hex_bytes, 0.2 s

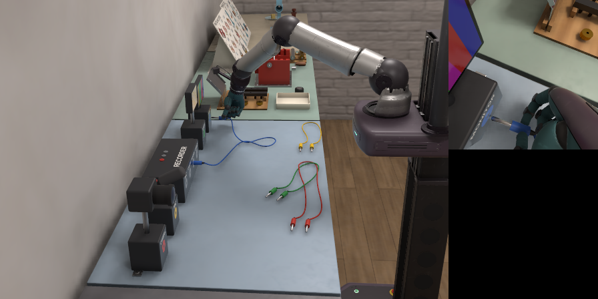R -34 827 2036, -39 83 -39, 10 46 88, 2, tips 18 34 106, 20 58 108, 7 46 62, -10 43 55, -22 42 51. Base. Camera 864, -2 42 91, 100 4 0

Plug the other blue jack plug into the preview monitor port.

8527FC80B800800800FFF800800800800800800800800800800800800800800800800800800
